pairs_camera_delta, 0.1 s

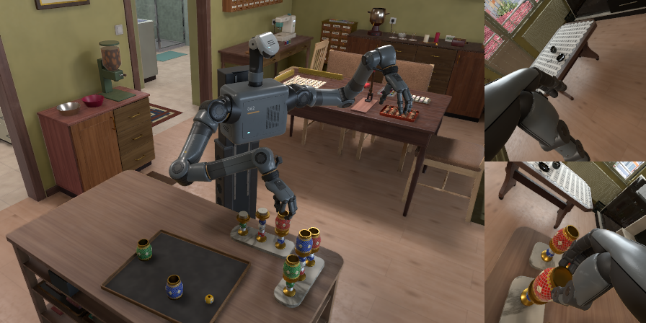R 153 187 1395, -1 88 48, 67 36 -64, 32, tips 17 22 124, 26 70 124, 6 70 124, -13 42 56. L 643 -238 1623, -2 87 49, -49 -43 76, 96, tips 17 13 122, 29 -106 123, 6 -107 125, -18 -107 121. Camera 1020, 2 -87 -49

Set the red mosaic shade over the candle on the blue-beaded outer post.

R: position x=+0 y=+5 z=+3 grip=-15 thumb thumb_x=+1 thumb_y=+13 thumb_z=-2 index index_x=-1 index_y=-7 index_z=-2 middle middle_x=+0 middle_y=-6 middle_z=-2 ring ring_x=+0 ring_y=+0 ring_z=+0 | L: position x=+0 y=+0 z=+0
